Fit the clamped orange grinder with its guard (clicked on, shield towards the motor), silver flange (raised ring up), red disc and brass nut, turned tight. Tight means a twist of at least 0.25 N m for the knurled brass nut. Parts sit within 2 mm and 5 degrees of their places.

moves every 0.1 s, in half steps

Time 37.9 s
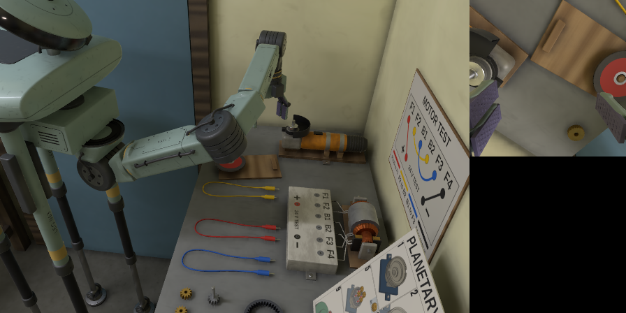C537 R524658506501600500422501438103e492622425

R429536467498406502500
R427540467498410502500e495536449
R423546464500414504500e485524444
R419552462500428504500e482524442
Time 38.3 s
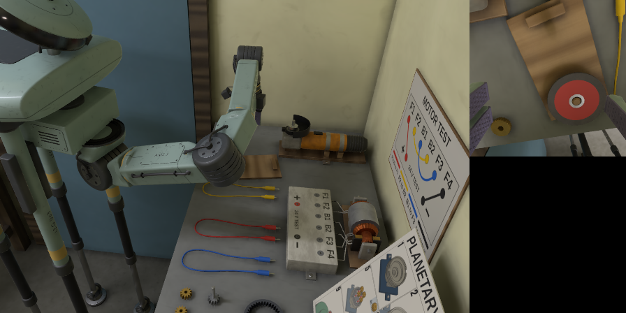C537 R508666499501600500476500403112e490628413

R419556462500452502500
R431554467500472502500
R450546477
R471530487
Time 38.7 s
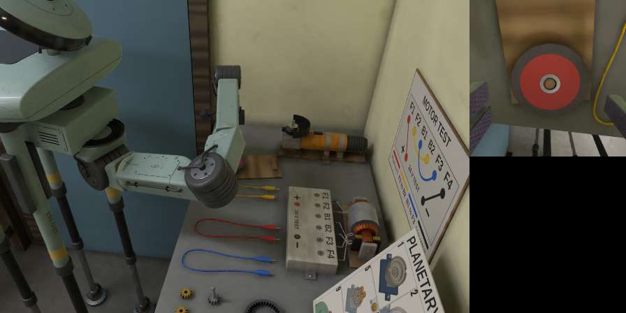C537 R494677492501600500500500400112e487634403

hold
hold
R500500500
hold
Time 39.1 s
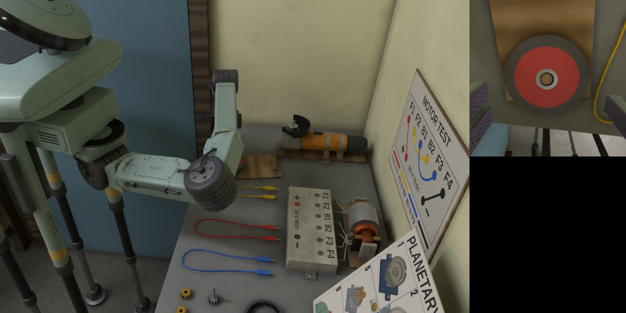C537 R492679491500600500500500400112e487635403

R498512502
R492532501
R492542501
R496538502
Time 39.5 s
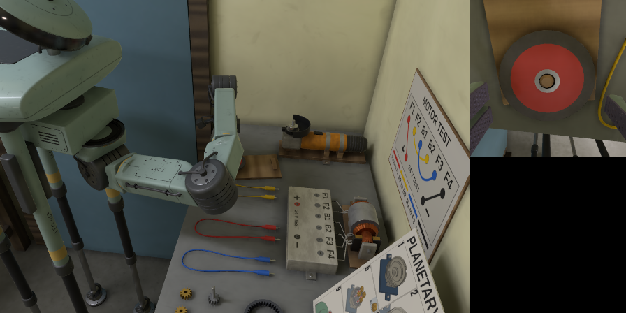C537 R491684491500600500500500400112e487638402

R500526500
R500512500
hold
hold
R500500500
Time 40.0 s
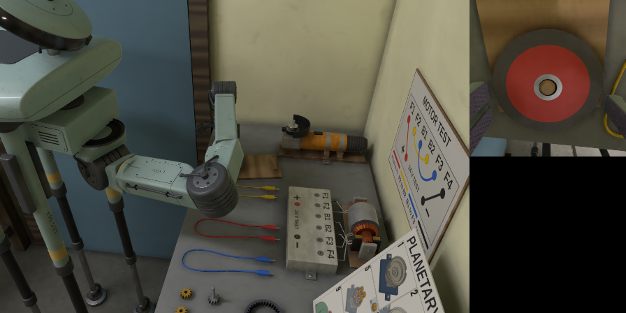C537 R491688492500600500500500400112e487639402

R500500500500500500473
hold
hold
hold
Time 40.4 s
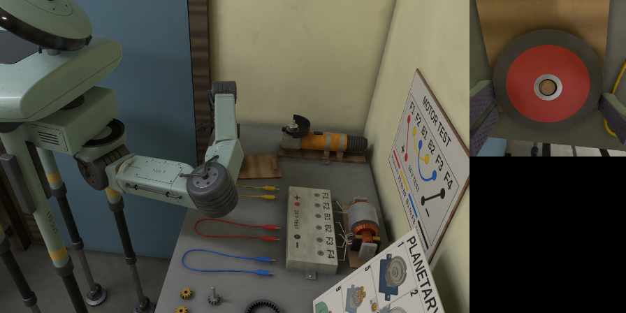C537 R491688492500600500500500400099e487639402

hold
hold
hold
hold
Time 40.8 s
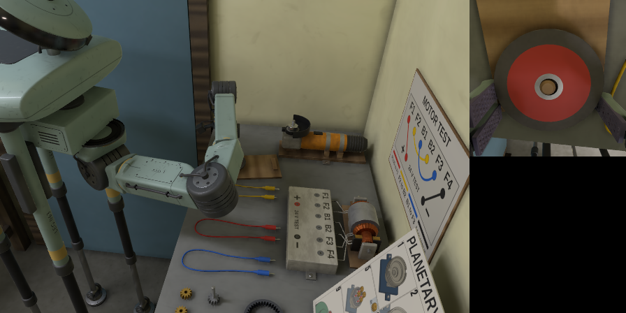C537 R491688492500600500500500400097e487639402

R500498500
R500480500
R502456500
R514432505
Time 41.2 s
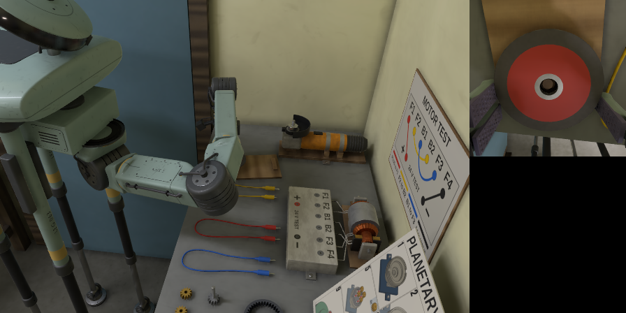C537 R491683492500600500500500400097e487637402

R529418515
R548422525
R563432532
R575448538
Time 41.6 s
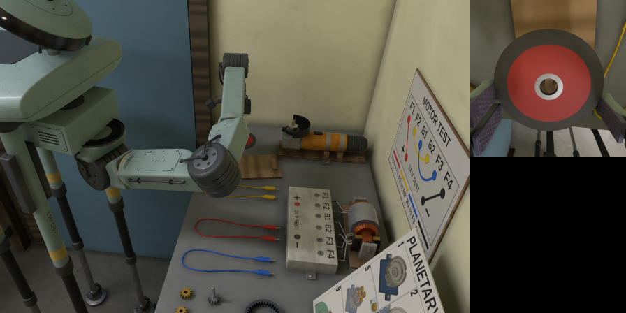C537 R501667496499600500500500400097e489630410

R582460540
R588470543
R588478543
R592486545
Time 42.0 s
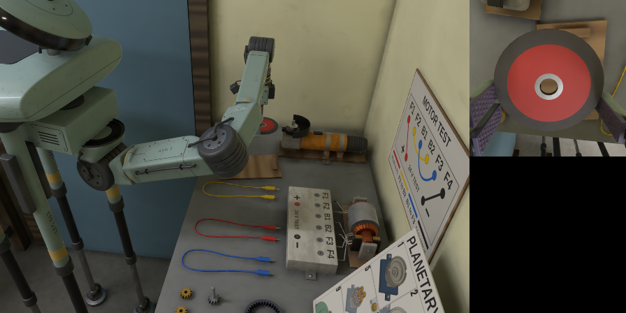C537 R519660505498600500500500400097e493627423

R592494545
R592502545
R586508543
R565514533
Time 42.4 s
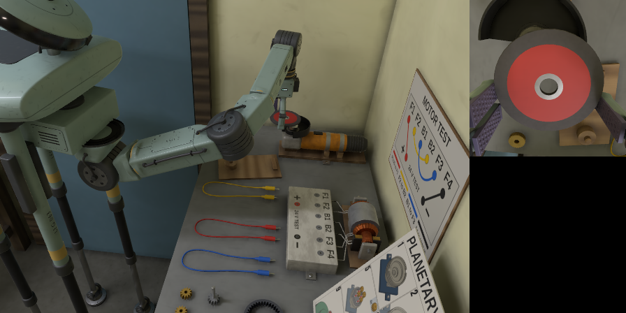C537 R537660515498600500500500400097e497627439

R544518520
R523514510
hold
hold
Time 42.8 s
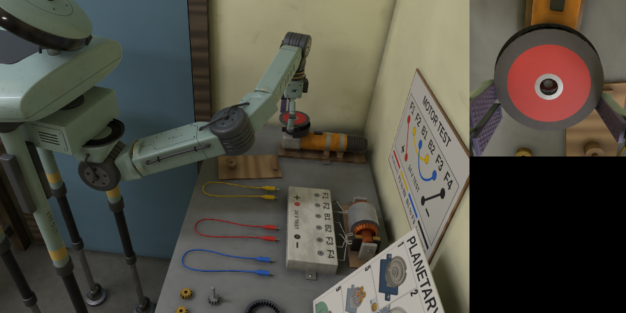C537 R543662518499600500500500400097e498628445

hold
R500504500
R498512502
R498520502
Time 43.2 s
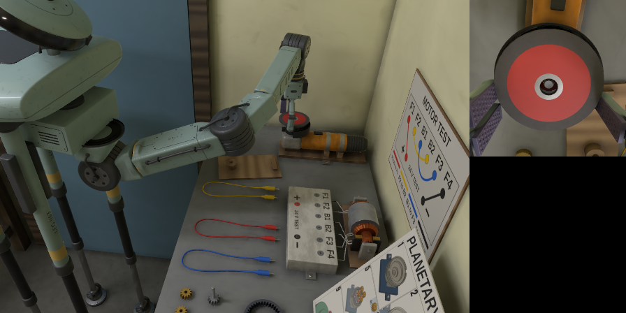C537 R543663518500600500500500400097e498629444

R500526500
R500524498
R500520500
hold
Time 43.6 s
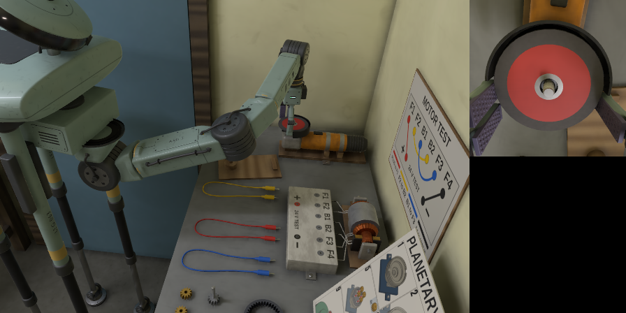C537 R543668518500600500500500400097e499631443

R500504500
hold
hold
R500506500500500500511
hold
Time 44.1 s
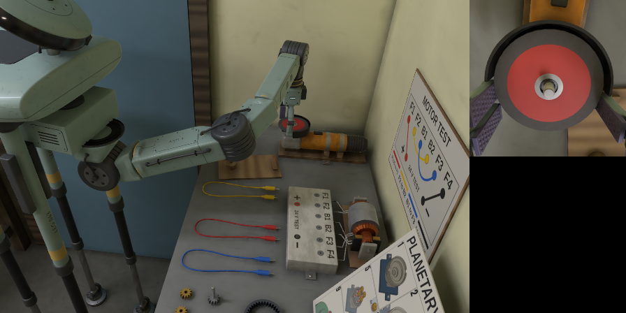C537 R543669518500600500500500400098e499631442

hold
R500500500
hold
hold
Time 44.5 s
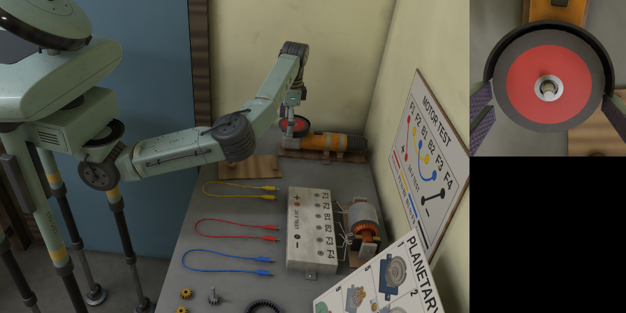C537 R543669518500600500500500400108e499632442

R500488500
R500468500
R494456503500500500460
R485458505500500500460
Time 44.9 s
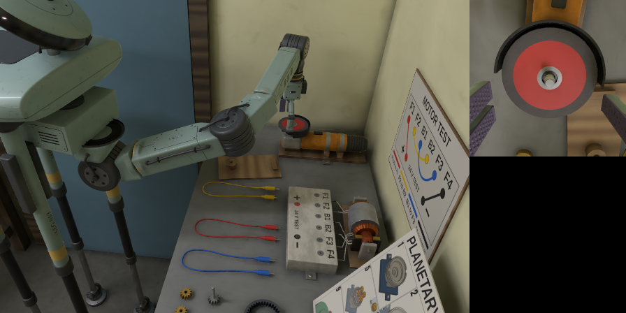C537 R542662518500600500500500400106e498629444

R465476509500498500460
R438494516500492500460
R417510522500486500460
R409520525500480500466
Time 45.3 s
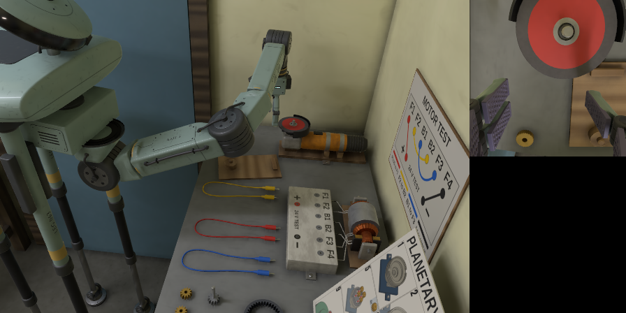C537 R529662522501600500507500400075e497627441

R407528525500474502500
R407534525500470502500
R409538523500470502500
R409540523500472502500
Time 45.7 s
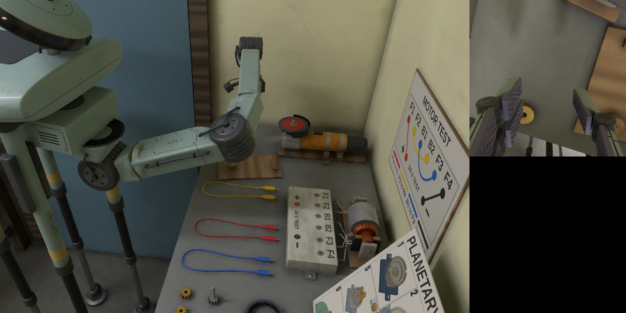C537 R509669526501600500528500404054e498630440

R413542524500478502500
R415546524500484502500
R428544519
R452536513
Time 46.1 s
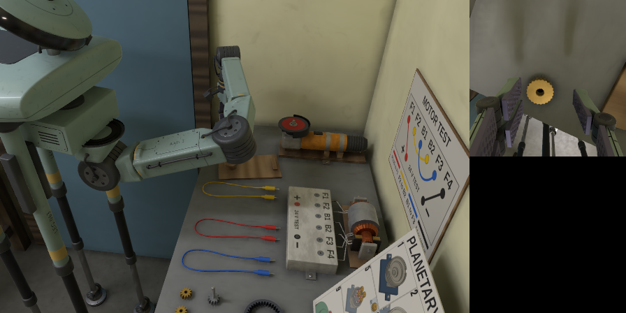C537 R493678531500600500537500407054e499633442

R471526507
R490512503
hold
R500500500
R500500500500498500500
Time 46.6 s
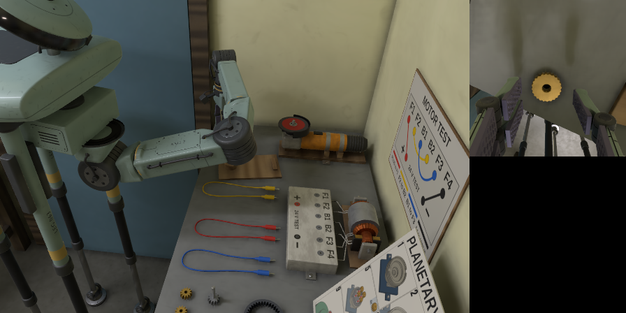C537 R490680532500600500537500407054e500634443

hold
R500500500
R498508500
R494522499
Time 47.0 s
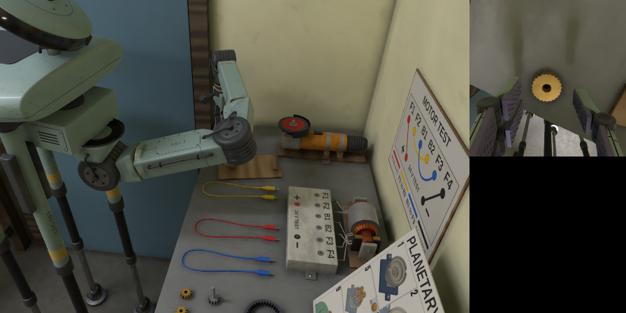C537 R490681532500600500538500407054e500635443

R494532499
R496534500
R498532498
R498526500
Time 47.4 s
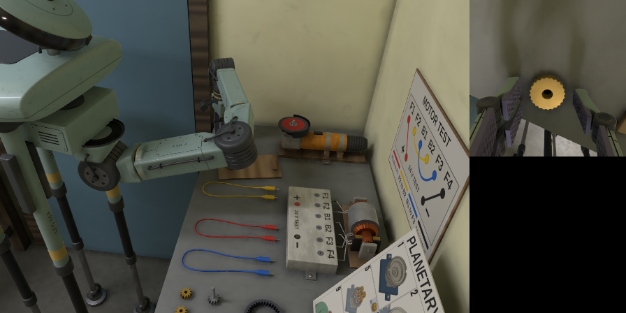C537 R489688531500600500538500407054e501638442

R500516500
hold
hold
hold
R500500500500500500473
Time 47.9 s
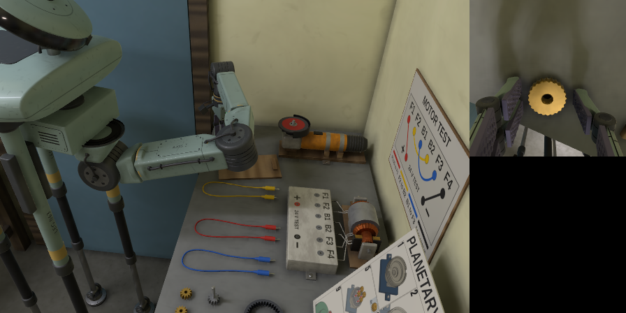C537 R489690531500600500537500407054e501639442

hold
hold
hold
hold
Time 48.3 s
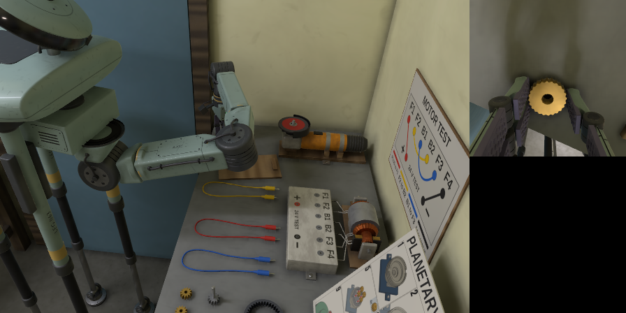C537 R489690531500600500537500407038e501639442

hold
hold
hold
R500486500
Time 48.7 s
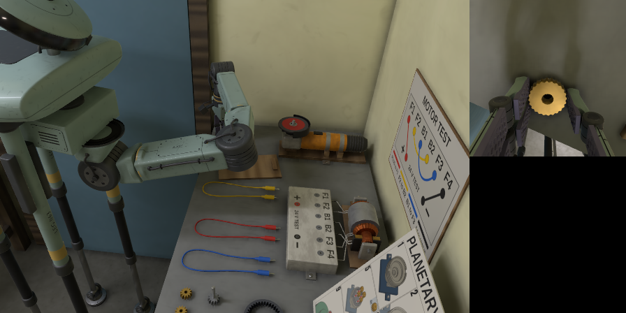C537 R489690531500600500538500407038e501639442

R502466500
R510440497
R525420494500496500500
R543414490500490500500
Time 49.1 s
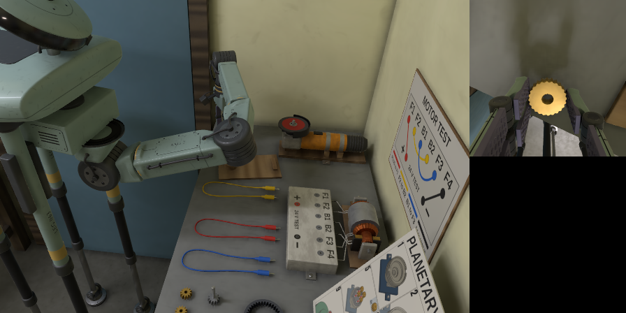C537 R492679531500600500539500408038e499634442

R562422486500486500500
R578432482500480500500
R589444479500476500500
R593456477498474498500e488468497
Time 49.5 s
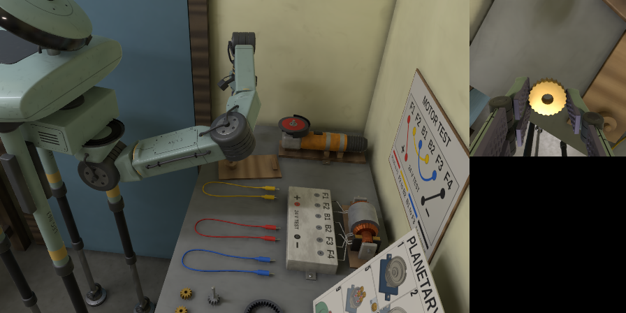C537 R507664527499600501551501414038e498630441

R597464477498474498500e488466501
R601470476500476498500
R601480476500480498500
R601488476500484498500
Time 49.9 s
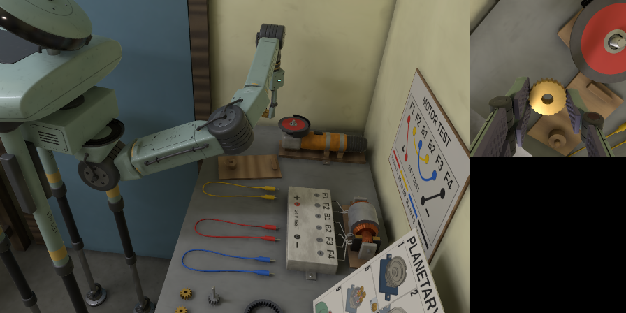C537 R528657522499600500565501424038e497626443

R601492476500490498500
R588502481500494498500
R564512486
R537512492
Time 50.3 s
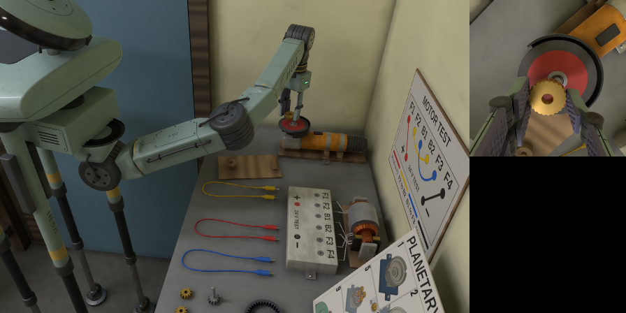C537 R546657518499600500569501428038e498627448

R516506498
hold
hold
hold
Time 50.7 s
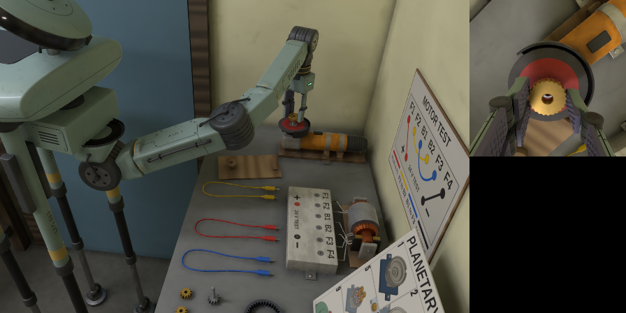C537 R548658517500600500569500428038e498627449

hold
R498504498
R498508498
R500512498
R500514500
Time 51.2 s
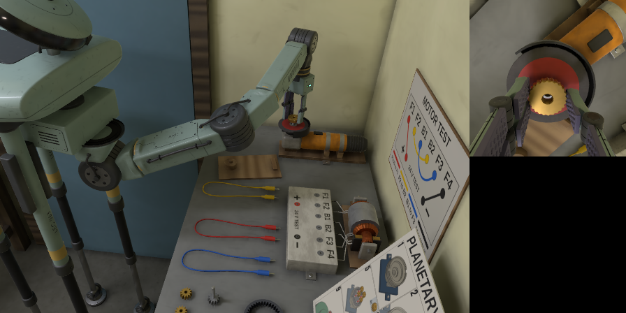C537 R548659517500600500569500428038e498628448

R500516500
R500514500500508500500
R500508500500550500500
R500506500500594500500
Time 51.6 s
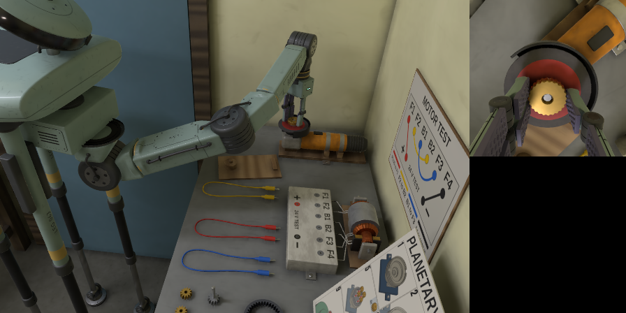C537 R548661517500600500559500419038e498629447

R500506500500618500500
R500506500500622500500
R500506500500620502500
R500506500500624502500
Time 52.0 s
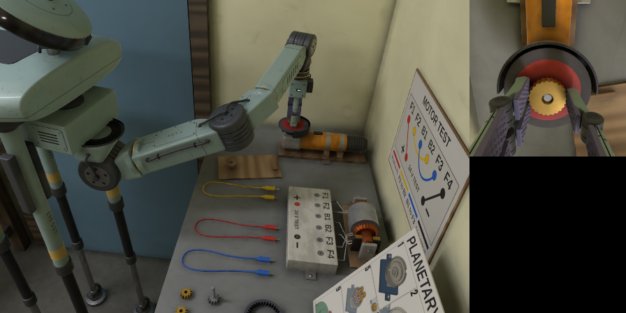C537 R548661517500600500478500403038e497627447

R500506500500624500500
R500506500500620500500
R500506500500622502500
R500506500500620502500
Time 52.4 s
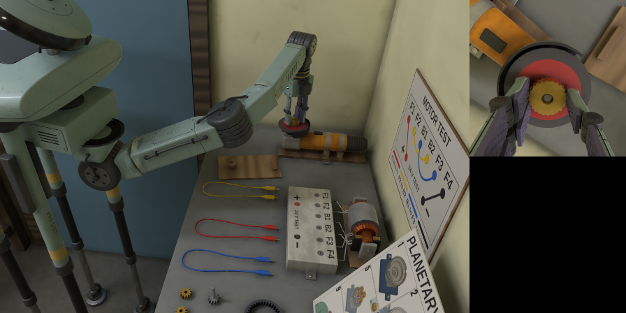C537 R548662518500600500410500456038e496624447

R500506500500622500500
R500506500500620500500
R500506498500622502500
R500506498500622502500
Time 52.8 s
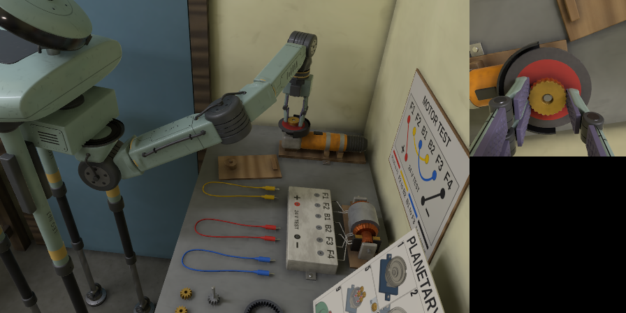C537 R548662518500600500409500541038e495621447

R500506498500624500500
R500506498500624500500
R500506498500620502500
R500506498500620502500e500500500
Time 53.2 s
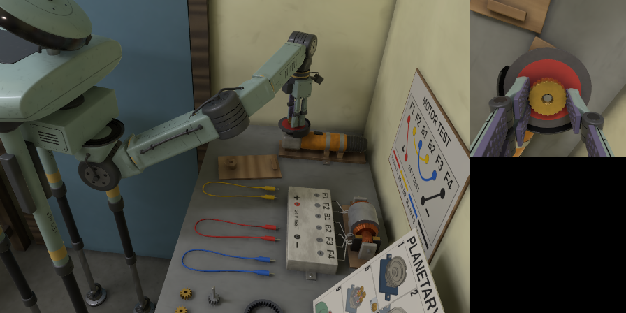C537 R548662517500600500474500597038e494618447

R500506498500622502500
R500506498500620500500e500502498
R498506500500622500500e502504496
R498506498500624500500
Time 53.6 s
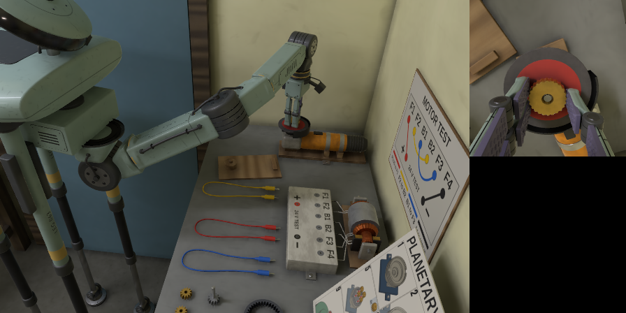C537 R548662517500600500558500581038e494618447

R498506500500620500500e502506496
R498506500500620500500
R500506500502622500500
R500506500502614500500
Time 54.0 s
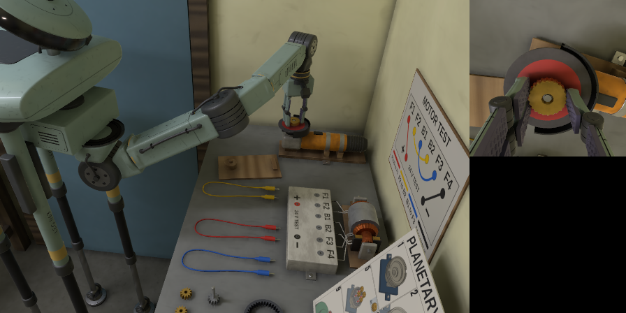C537 R548662517500600500600500506038e493617447

R500506500500572500500
hold
R500506500500506500500
hold
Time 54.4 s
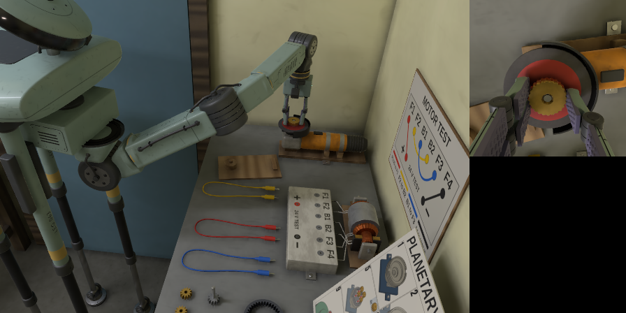C537 R548662517500600500597500475038e493616447

hold
R500506500500452500510
R500506500500402500507
R500504502500378500500
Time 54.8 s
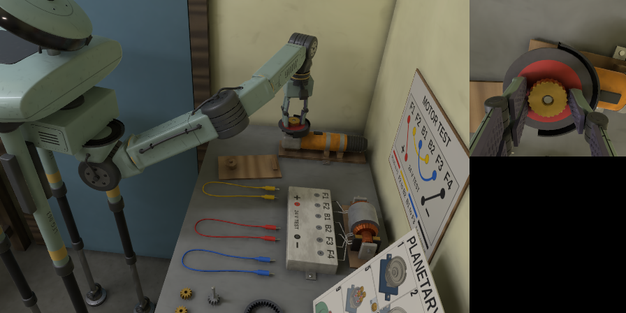C537 R548663517500600500598500521045e493618447

R500500502500378500500
R500500502500380500500
R500500500500378500500
R500500500500376500500
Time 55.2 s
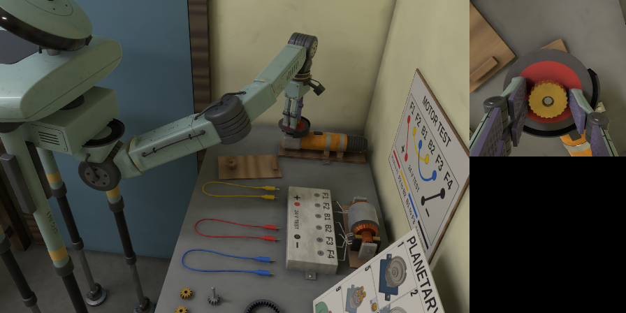C537 R548662517500600500536500593045e496622447

R500500500500376500500
R500502500500376500500
R500500500500378500500
R500500500500376498500
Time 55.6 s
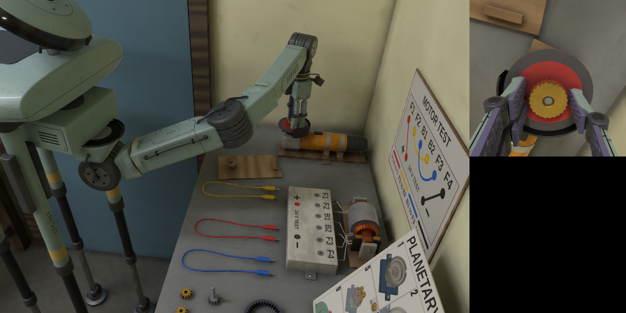C537 R548662517500600500458500591045e496625447

R500500500500376500500
R500500500500380500500
R500500502500378500500
R500502500500378500500
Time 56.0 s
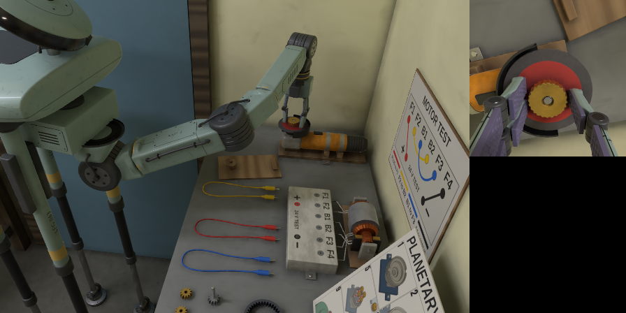C537 R548662517500600500403500525045e497627447

R500500500500376500500
R500500498500376500500
R500500500500376500500
R500500500500376500500
